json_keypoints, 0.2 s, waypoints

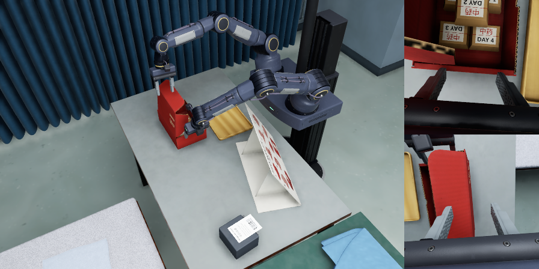R 669 -129 1073, 11 21 -97, 99 1 11, 60. L 595 -1 865, 1 -44 -90, -100 -1 0, 79. Base. Camera 1046 1159 2132, -27 -64 -72, -89 44 -6
{"right": {"points": [656.5, -154.5, 1189.9, 629.3, -129.2, 1069.0, 708.9, -128.5, 1077.8]}, "left": {"points": [594.0, 52.1, 973.0, 544.9, -1.1, 865.1, 644.3, -0.3, 865.3]}, "base": [0.0, 0.0, 0.000]}

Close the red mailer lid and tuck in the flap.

{"right": {"points": [635.5, -154.7, 1172.1, 608.2, -130.4, 1051.0, 687.8, -129.5, 1059.7]}, "left": {"points": [592.0, 50.7, 964.4, 542.3, -0.6, 855.8, 642.0, 0.0, 855.7]}, "base": [-0.1, 0.1, 0.000]}
